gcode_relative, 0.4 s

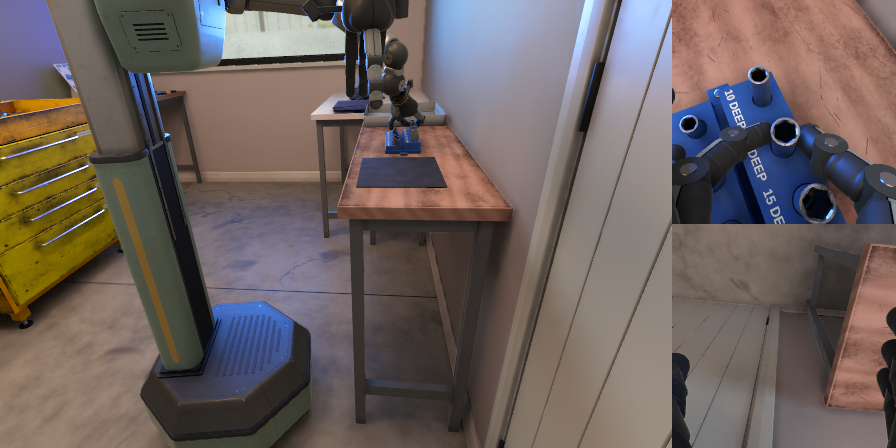R 436 -313 1063, 0 0 -100, 0 100 0, 126, tips 0 -75 145, 23 74 147, 0 74 147, -23 74 147. L 689 390 868, 44 60 -67, 79 -61 -3, 13, tips 0 17 145, 23 -77 146, 0 -14 147, -23 -77 146. Base. Camera 354 -914 1128, 3 90 -44, 100 -5 -5

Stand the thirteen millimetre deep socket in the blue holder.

T2 G91 G1 X-0.2 Y-0.3 Z-2.0 A0.0 B0.0 C0.0 S0.4
T2 M100 (thumb) 0.0 -2.4 -2.3
T2 M100 (index) 0.0 -1.1 -1.1
T2 M100 (middle) 0.0 3.0 -2.0
